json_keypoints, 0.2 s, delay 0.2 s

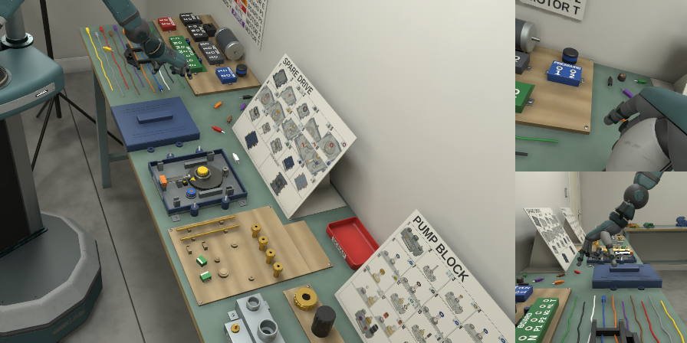R 220 537 91, -29 21 -93, 73 68 -7, 72, tips 15 -12 123, 16 105 124, 6 44 74. Base. Camera 1360 -546 1109, -42 61 -67, 75 65 12
{"arm": {"points": [254.8, 511.1, 202.7, 186.3, 505.8, 94.1, 253.6, 567.8, 87.4], "thumb": [15.4, -12.3, 123.0], "index": [15.5, 105.3, 123.8], "middle": [6.3, 43.7, 74.1]}, "base": [0.0, 0.0, 0.000]}

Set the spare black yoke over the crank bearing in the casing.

{"arm": {"points": [254.5, 510.7, 203.1, 186.2, 505.6, 94.4, 253.6, 567.4, 87.8], "thumb": [15.7, -12.1, 122.5], "index": [15.6, 105.5, 123.7], "middle": [6.3, 43.8, 73.6]}, "base": [-40.5, -3.7, 0.186]}
